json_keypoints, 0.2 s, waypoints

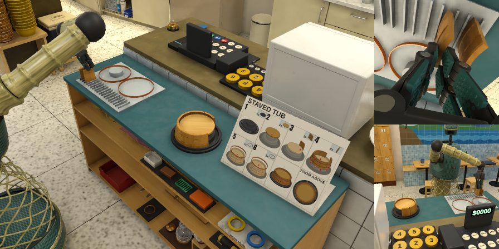R 721 27 104, 31 -15 -94, 11 99 -12, 10. Camera -227 -1496 1052, 59 51 -62, 65 -76 0
{"arm": {"points": [683.8, 45.3, 216.8, 719.0, 12.6, 105.9, 722.3, 41.7, 102.3]}}

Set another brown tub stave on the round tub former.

{"arm": {"points": [686.6, 37.4, 251.6, 719.2, 5.8, 140.1, 723.5, 25.2, 137.6]}}
